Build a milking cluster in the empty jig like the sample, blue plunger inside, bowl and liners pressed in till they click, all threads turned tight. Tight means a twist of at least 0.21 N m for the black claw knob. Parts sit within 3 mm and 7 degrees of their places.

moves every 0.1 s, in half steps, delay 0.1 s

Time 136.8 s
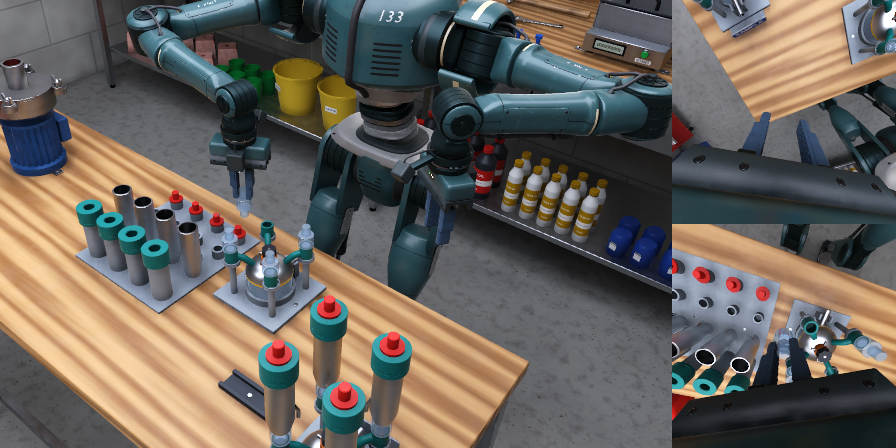C537 R464690520501600501599499487016e411628571 L547663460500600500472501596038e621610474

R541506487
R519510495
hold
R500500500
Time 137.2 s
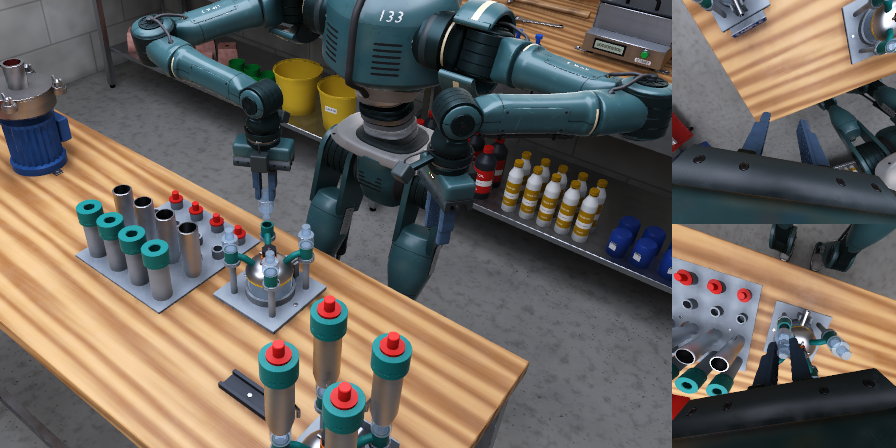C537 R472690518501600501599499487016e413629566 L547663460500600500472501596038e621610474

hold
R500502500
R500512500e500500500
R500524500498500501500e502504499
R502530499
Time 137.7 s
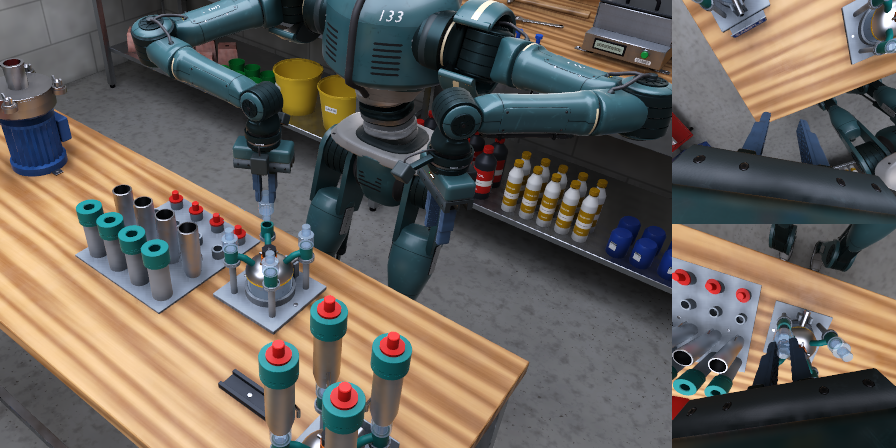C537 R472692518501600500599499487016e413629566 L547663460500600499472501596038e621610475

R500530500
R500530500
R500528500
R500516500
